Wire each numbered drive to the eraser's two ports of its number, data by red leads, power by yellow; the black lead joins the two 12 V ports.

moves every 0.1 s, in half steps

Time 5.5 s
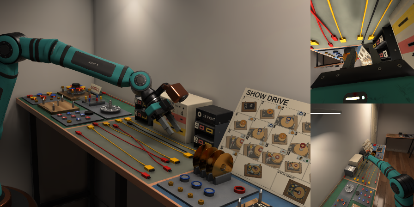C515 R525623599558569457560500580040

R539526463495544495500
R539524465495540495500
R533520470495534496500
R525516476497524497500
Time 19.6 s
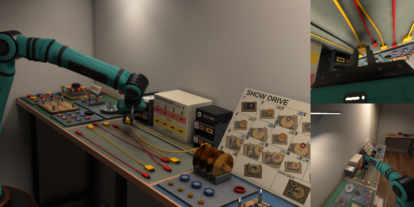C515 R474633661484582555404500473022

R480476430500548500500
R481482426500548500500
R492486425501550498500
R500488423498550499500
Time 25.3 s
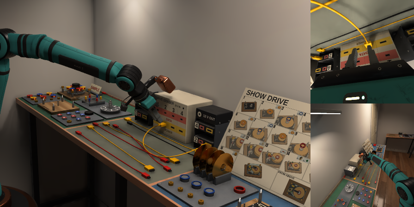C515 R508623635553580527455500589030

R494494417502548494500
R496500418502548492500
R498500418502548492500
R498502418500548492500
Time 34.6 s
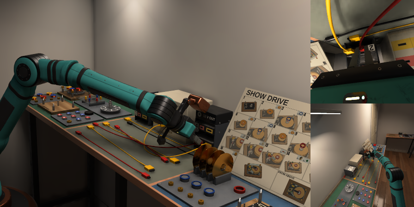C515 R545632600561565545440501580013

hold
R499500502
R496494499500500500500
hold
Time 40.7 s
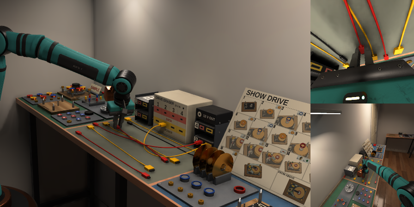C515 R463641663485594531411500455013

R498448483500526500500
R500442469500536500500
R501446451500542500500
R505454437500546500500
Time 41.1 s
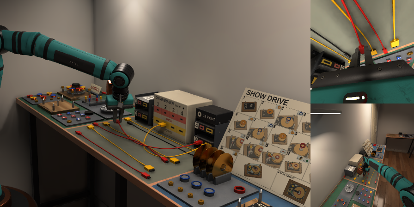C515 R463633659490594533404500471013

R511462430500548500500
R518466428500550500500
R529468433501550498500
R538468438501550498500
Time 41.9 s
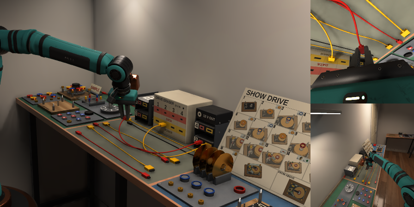C515 R475623640509594533404500527013

R572472478501550498500
R575474485501548498500
R577476490501548498500
R578476495501548498500
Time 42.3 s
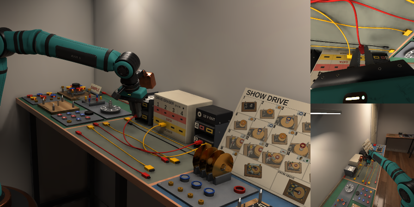C515 R487619637518594529415500553013

R577482500501548498500
R573486508501546498500
R569494519499540498500
R567502529498532499500
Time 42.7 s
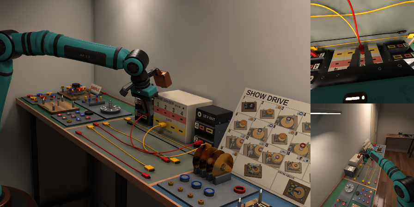C515 R500617637525594524432500573013

R556506532500522500500
R544506529500514500500
R524500519
R510498509
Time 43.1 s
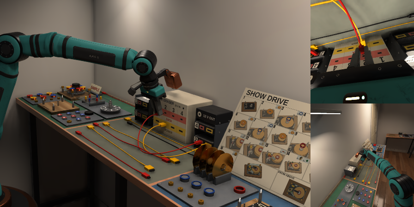C515 R509618642527594520440500580013

R501496502501500498500
hold
hold
hold
R501496504
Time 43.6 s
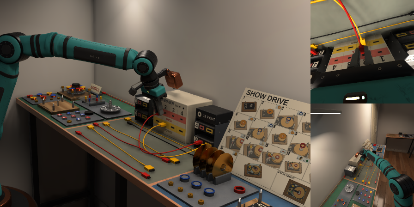C515 R509618642528594521440500580013

R504496507
R508498508
R510498509
R510498509
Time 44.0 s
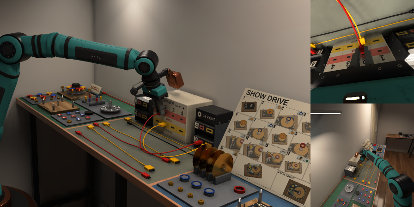C515 R511618643527594521440500580013

R511496511
R513496514
R519498515
R519498515
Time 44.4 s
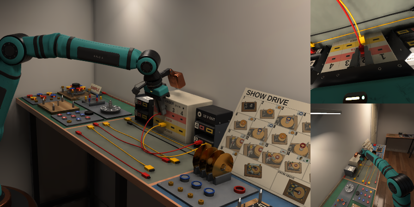C515 R512618645527594520440500580013

R517498515
hold
hold
R505500504
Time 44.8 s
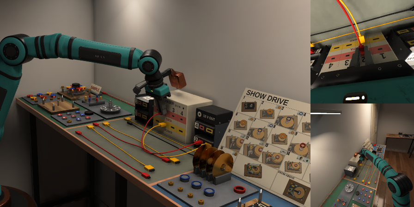C515 R512618645525595519440500580013

R497500497
R495500496
R496500499503500497511
hold
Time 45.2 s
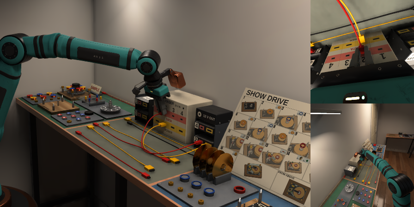C515 R513618645527594520440500580020

R498498501
hold
hold
hold
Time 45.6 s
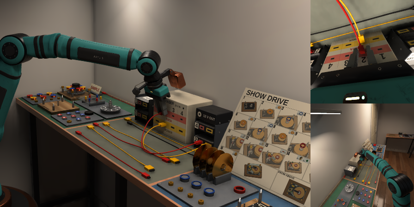C515 R512618645527594521440500580024

hold
hold
R490480497500498500500
R481462495501492498516
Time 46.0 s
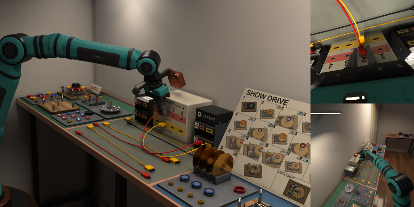C515 R512618645527594521439500580025

R460450495501480496500
R442452499504468495500
R429470508505458495500
R423490514506454493500
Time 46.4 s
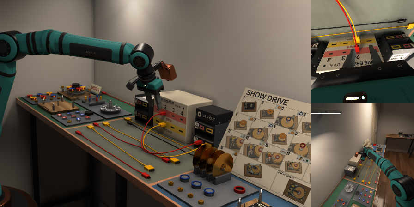C515 R503611645525593527426500568040

R422506520507452496500
R421512522507452496500
R423516524509450496500
R424520527509450496500
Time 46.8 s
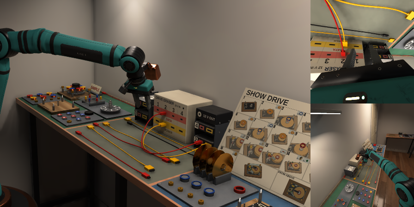C515 R491614649519591538410500545040

R426522527509450496500
R426522529509452498500
R427522530508452500500
R427522532508452500500
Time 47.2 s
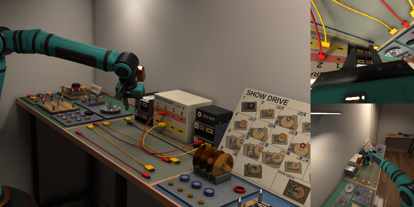C515 R479618654509588546402500518040

R427522532508450500500
R428524534508450500500
R430524535510450501500
R432524537510452503500
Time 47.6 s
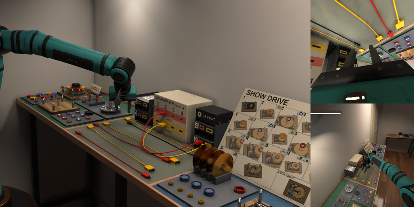C515 R468622660495586551401501490040

R431524539510452503500
R433524540508452502500
R436526538507454504500
R439526535507458504500
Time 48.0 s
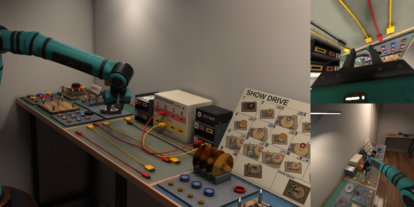C515 R458627666480584551407501464040

R446524529505468504500
R457520519503476503500
R472512511502486501500
hold
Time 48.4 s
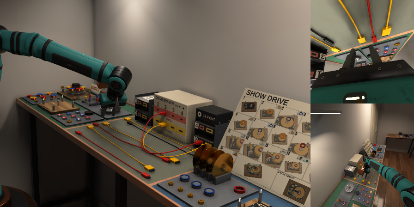C515 R451630670473582550413500451040

hold
hold
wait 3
R495508505500498500500
R492520508500496500500
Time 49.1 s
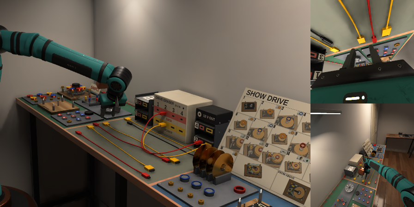C515 R451631670472582550413500451040

R490538514500494500500
R490546514500494500500
R491546510
R493536504
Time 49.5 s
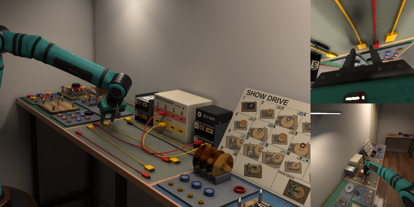C515 R450638672470582549414500448040

R496522501500498500500
hold
hold
R498496501500500500460
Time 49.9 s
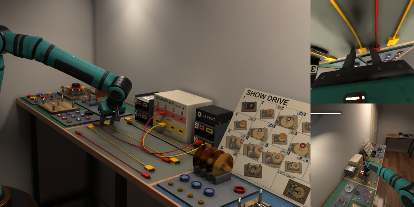C515 R450641672470582549415500448039

hold
hold
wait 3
R496480501500502500500
R495458505500506500500
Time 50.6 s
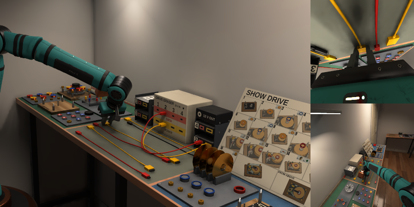C515 R450640672470582549415500448022

R487424517500510500500
R477400531501516498500
R466384547501520498500
R461376558501524498500
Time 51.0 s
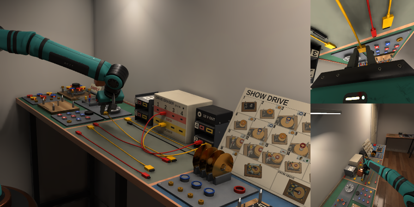C515 R447627676474582551411500454022

R457376565502524501500
R457376567502524501500
R454376568502524501500
R454376568502524501500
